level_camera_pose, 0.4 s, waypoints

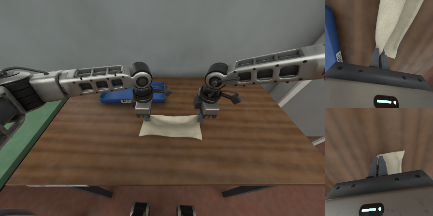R 162 410 302, 0 100 -1, -1 -1 -100, 3. L -65 409 304, 0 100 -1, -2 -1 -100, 4. Base. Head 3 49. Camera 1307, 0 75 66, 100 0 0
R541603325500600499499499400003 L484602326500600499498499400004 B500500500 E500500

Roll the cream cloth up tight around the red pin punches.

R541607328500600499499499400034 L484607329500600499498499400034
